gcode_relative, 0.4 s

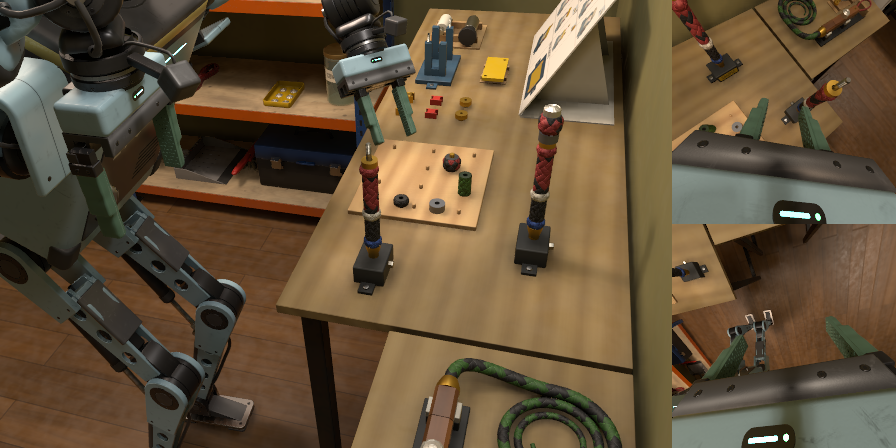R 382 -387 368, 0 0 -100, 0 -100 0, 110. L 540 13 215, 42 -49 -76, -75 -66 0, 43. Base. Camera 750 -845 741, -27 74 -62, 95 29 -7

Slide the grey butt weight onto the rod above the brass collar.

T2 G91 G1 X27.7 Y48.1 Z-67.6
